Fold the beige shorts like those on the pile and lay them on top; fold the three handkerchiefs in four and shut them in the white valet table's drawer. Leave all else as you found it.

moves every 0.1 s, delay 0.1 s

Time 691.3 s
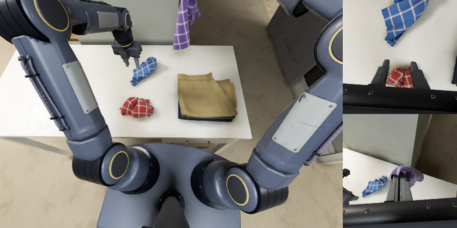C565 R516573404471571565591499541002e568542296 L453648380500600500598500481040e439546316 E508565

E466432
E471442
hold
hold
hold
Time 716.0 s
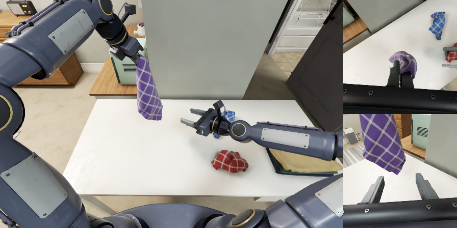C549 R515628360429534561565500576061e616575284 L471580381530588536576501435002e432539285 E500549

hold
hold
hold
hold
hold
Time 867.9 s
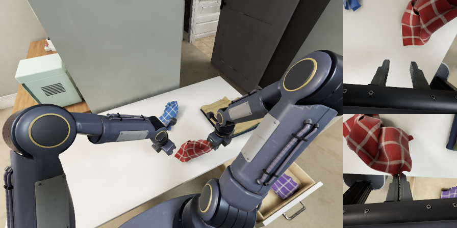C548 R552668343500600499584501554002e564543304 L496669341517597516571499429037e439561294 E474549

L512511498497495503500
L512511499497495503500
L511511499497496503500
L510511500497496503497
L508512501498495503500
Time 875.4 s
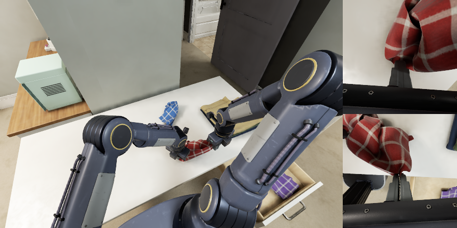C548 R552668343500600499584501554002e564543304 L509694344506599509581500442000e461580304 E474549

L494483497500504500500
L495482497500504500500
L495483497500504500500
L495484498500504500500
L497490498
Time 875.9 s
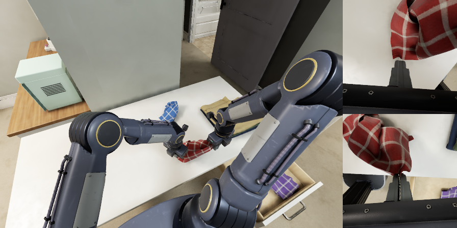C548 R552668343500600499584501554002e564543304 L506686343507599507576500435000e456575302 E474549

hold
hold
hold
L500499501500507501510
L500498502500514501509
L500498502499518502500
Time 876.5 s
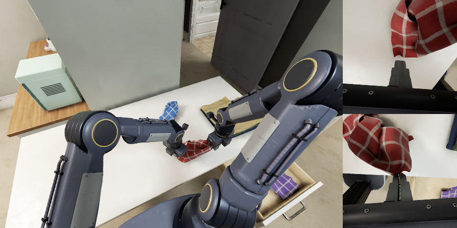C548 R552668343500600499584501554002e564543304 L505684343507599507575500434000e455574302 E474549

L500499502499518502513
L501499502500517502500
L501499502500517501509
L501499501500518501500
L501499502500517502513
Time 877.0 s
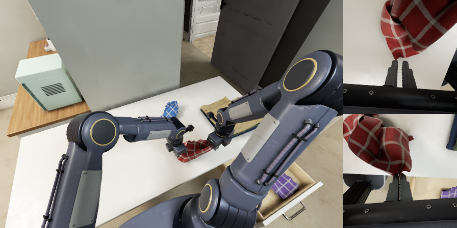C548 R552668343500600499584501554002e564543304 L506684345505600504547501412008e453578304 E474549

L501499502500517502500
L501499501499517502505
L501499500499517502500
L501499501500517501504
L501499501500518501500
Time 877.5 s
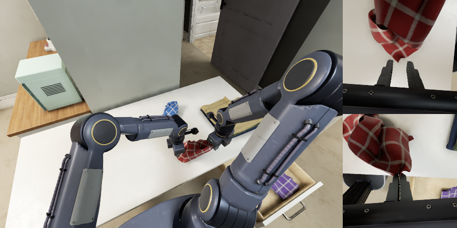C548 R552668343500600499584501554002e564543304 L507684346503600501518501402026e453581306 E474549

L501499501500518502504
L502499501500517502500
L502500500500517502500
L502501500500517501500
L503502501500517500500
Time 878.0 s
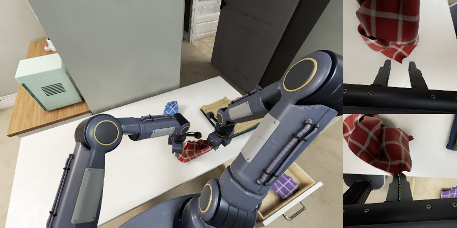C548 R552668343500600499584501554002e564543304 L507684347500600500485500401034e453584307 E474549

L503505501500517500500
L503507500500518500500
L502508500500517500500
L501510500500516500500
L500512499500512500500
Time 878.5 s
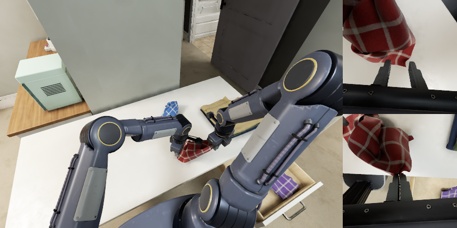C548 R552668343500600499584501554002e564543304 L509687348500600500454500411034e454589309 E474549

L500513499500506500500
L500509499
Le498506502
hold
hold
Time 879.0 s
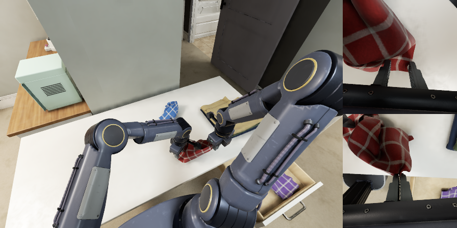C548 R552668343500600499584501554002e564543304 L509692348500600500444500417034e454593310 E474549

hold
L499501499501501499500
L499503498
L499504498
L500504499
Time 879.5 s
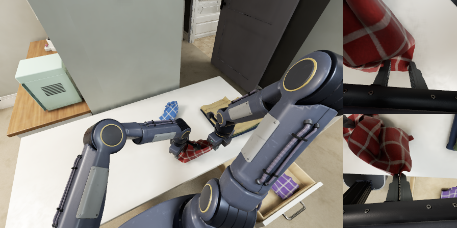C548 R552668343500600499584501554002e564543304 L509693348500600500444501417034e453593310 E474549

L500503499
L500503499
L499504499
L500499499
hold
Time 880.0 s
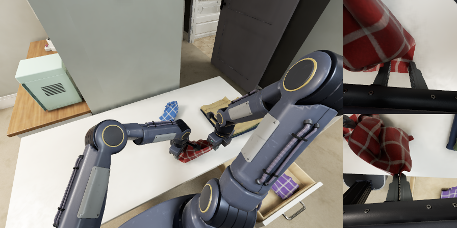C548 R552668343500600499584501554002e564543304 L509694348500600500444501417034e453595311 E474549

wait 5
L499500499
L499502499
L499503499
hold
hold
L499503499500500500495
hold
L499502498
hold
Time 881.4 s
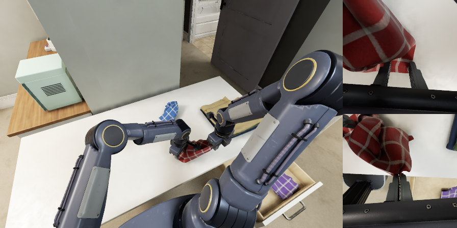C548 R552668343500600499584501554002e564543304 L509694348501600500444500417034e454595311 E474549

hold
hold
L499502499500500500496
hold
L499502499500500500496
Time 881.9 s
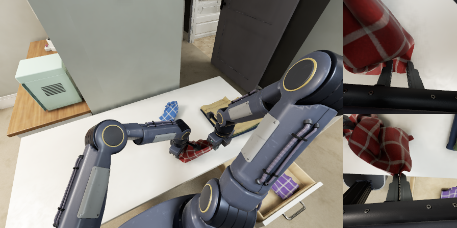C548 R552668343500600499584501554002e564543304 L509694348500600500444500417026e453595311 E474549

hold
L499503499500500500495
hold
L499502498500500500496
hold
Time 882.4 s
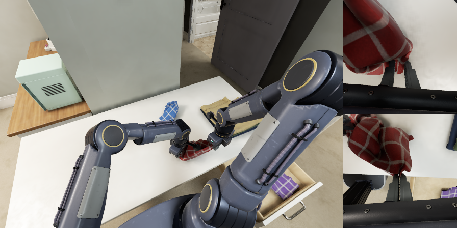C548 R552668343500600499584501554002e564543304 L509694348501600500444500417018e453595311 E474549

L499502498500500500493
L499503498500500500493
L499503498500500500495
L499502498
hold
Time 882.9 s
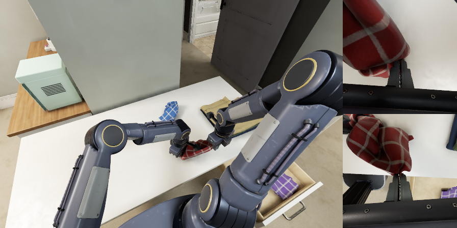C548 R552668343500600499584501554002e564543304 L509694348501600500444501417002e453595311 E474549

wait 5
L499503498
hold
hold
R499495501500502500500 L496492496499494500500
R498491503500503500500 L492482494498487499500
R497489504501504500500 L490474495499484498500
R497489504501504500500 L490473494498484497500
R497488505500505501500 L491472495499485497500
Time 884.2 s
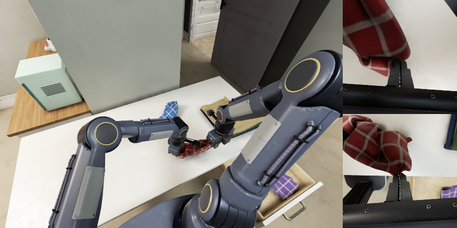C548 R551666344500600500586501551002e563542302 L507688346502600499457500410002e450589309 E474549

R497487505499507502500 L492471495499484497500
R497487505499509503500 L492470495499484498500
R498487505499509504500 L492471496499484498500
R498486506499509504500 L492471496500484497500
R497486506499509504500 L492470496500484497500
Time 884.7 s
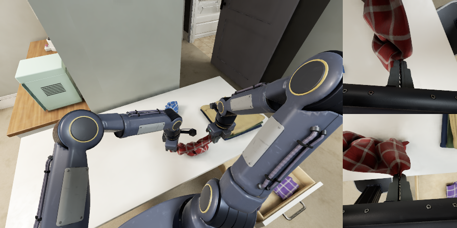C548 R550659348495600499592505539002e563541299 L503673345507600499484500401002e443577305 E474549

R497486506498509504500 L492471495500485498500
R497485506498509504500 L491472495500485498500
R496484506499508504500 L490472495500485498500
R495484505499507503500 L488474495499487498500
R493482505498503501500 L487474494498491498500
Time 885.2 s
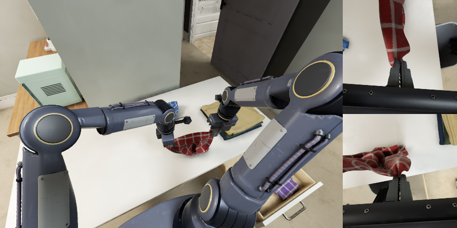C548 R549652352488599497596512524002e563540296 L498658343512599502513501401002e436566297 E474549

R490480503497499500500 L485474493497494498500
R486478502497497499500 L483474491497496499500e482491489
R483476500497497499500 L481473491497497499500
R480474498497497499500 L479473491497497499500
R478473497497496499500 L479474491496497499500
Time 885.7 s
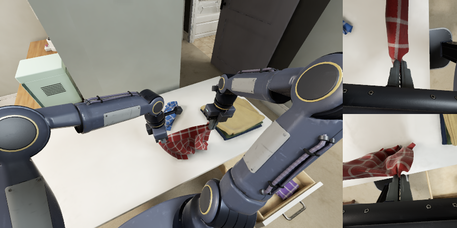C548 R543641354488599492596514523002e562539294 L490645340515599499524496403002e427559290 E474549

R476474496496496499500 L477475490496497499500
R474474496496497499500 L476476490497497499500
R472474495497497499500 L474477490497496500500
R471476494497497500500 L475479490496496500500
R471479494497497500500 L475480490496497499500
